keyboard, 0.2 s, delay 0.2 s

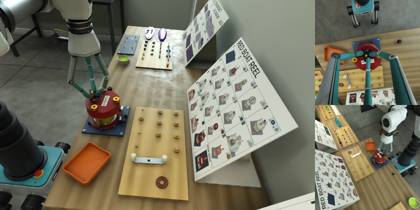R -182 404 485, 0 100 0, 68 0 74, 17, tips 0 -22 199, 11 6 200, -7 7 199. Base. Camera 530, 4 68 73, 100 -6 0

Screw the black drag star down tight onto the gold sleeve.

> s2 e24 x15 index -2 2 0 middle -1 -1 0
